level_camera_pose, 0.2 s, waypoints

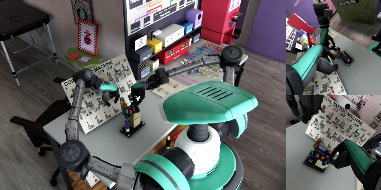R -35 882 990, -16 98 -12, -78 -6 63, 3, tips 15 34 124, 16 59 126, 6 45 63, -10 43 56, -22 42 51. L -145 804 895, 3 100 3, -82 4 -57, 9, tips 15 -30 124, 15 -64 126, 7 -44 74, -10 -40 66, -21 -39 59. Base. Camera 1950, 0 65 76, 100 0 0
R491720497484598488422494563003t500500500i500500500m500500500r500500500l500500500 L464701474503600503418504443009t500500500i500500500m500500500r500500500l500500500 B500500500

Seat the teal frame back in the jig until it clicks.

R491721498483598489423493563000t502517494i503481492r500499500
